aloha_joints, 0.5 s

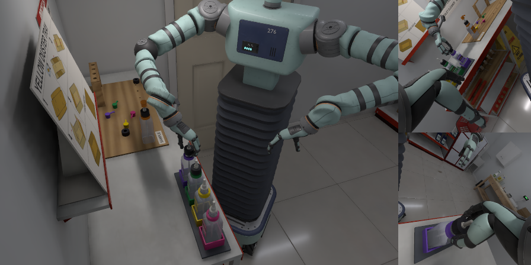R joints 62 44 -65 84 116 -64 -26, 486 -85 174, 0 -1 -100, 10 99 -1, 41, tips 13 12 104, 18 66 105, 3 66 105. L joints 65 85 -90 131 78 -30 14, 337 210 182, 0 0 -100, -50 87 0, 81, tips 13 10 103, 18 -89 104, 3 -90 105. Torso joints 402. Base. Camera 1122 280 879, -68 -35 -65, -47 89 1
[1.138, 1.486, -1.580, 2.285, 1.363, -0.527, 0.238, 1.00, 0.013, 0.010, 0.103, 0.018, -0.089, 0.104, 0.003, -0.090, 0.105, 1.080, 0.770, -1.135, 1.464, 2.026, -1.123, -0.450, 0.51, 0.013, 0.012, 0.104, 0.018, 0.066, 0.105, 0.003, 0.066, 0.105, 0.402, 0.000, 0.000, 0.000]

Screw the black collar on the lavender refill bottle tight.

[1.137, 1.488, -1.579, 2.287, 1.360, -0.527, 0.240, 1.00, 0.013, 0.010, 0.103, 0.018, -0.089, 0.104, 0.003, -0.090, 0.105, 1.225, 0.445, -1.113, 0.871, 2.574, -1.995, -1.188, 0.51, 0.013, 0.012, 0.104, 0.018, 0.065, 0.105, 0.003, 0.067, 0.105, 0.402, 0.000, 0.000, 0.000]
